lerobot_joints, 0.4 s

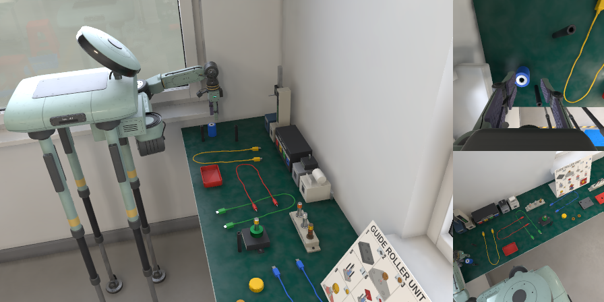R joints -99 100 79 102 -102 -99 -5, 560 360 137, 0 0 -100, 0 -100 0, 47. Torso joints 613. Base. Camera 322 -1508 1175, 12 82 -56, 98 -19 -6
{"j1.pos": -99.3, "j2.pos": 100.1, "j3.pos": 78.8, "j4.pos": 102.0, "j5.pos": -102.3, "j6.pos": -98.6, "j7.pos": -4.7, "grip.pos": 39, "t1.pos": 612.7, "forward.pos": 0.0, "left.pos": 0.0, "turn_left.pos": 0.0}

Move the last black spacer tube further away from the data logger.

{"j1.pos": -88.3, "j2.pos": 102.1, "j3.pos": 80.3, "j4.pos": 99.0, "j5.pos": -103.5, "j6.pos": -97.5, "j7.pos": -12.7, "grip.pos": 28, "t1.pos": 612.6, "forward.pos": 0.0, "left.pos": 0.0, "turn_left.pos": 0.0}
